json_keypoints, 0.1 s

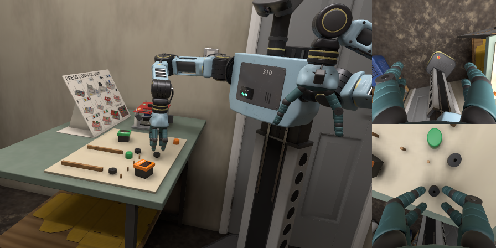R 385 -219 859, 0 0 -100, -37 -93 0, 30, tips 18 -23 131, 19 23 131, -19 23 131, -19 -23 131. L 301 301 1091, 0 0 -100, 48 -88 0, 112, tips 19 66 131, 19 -66 131, -19 -66 131, -19 66 131. Base. Camera 894 606 1237, -59 -76 -28, -80 59 9
{"right": {"points": [385.1, -219.1, 979.3, 394.5, -195.6, 859.3, 376.1, -242.2, 859.2], "thumb": [18.3, -23.3, 131.0], "index": [18.6, 23.0, 131.3], "middle": [-18.6, 22.8, 131.0], "ring": [-18.6, -22.8, 130.8]}, "left": {"points": [301.4, 301.1, 1211.2, 332.6, 242.8, 1091.4, 269.9, 358.6, 1091.1], "thumb": [18.6, 66.1, 131.1], "index": [18.6, -66.1, 131.0], "middle": [-18.6, -66.1, 131.0], "ring": [-18.6, 66.1, 131.0]}, "base": [0.0, 0.0, 0.000]}

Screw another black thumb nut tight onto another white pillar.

{"right": {"points": [384.7, -219.5, 961.9, 394.2, -196.0, 841.9, 375.7, -242.5, 841.8], "thumb": [18.3, -23.5, 130.9], "index": [18.6, 22.5, 130.5], "middle": [-18.6, 23.0, 130.9], "ring": [-18.6, -23.1, 130.9]}, "left": {"points": [301.4, 301.0, 1211.2, 332.7, 242.8, 1091.4, 270.0, 358.6, 1091.1]}, "base": [0.1, 0.0, 0.000]}
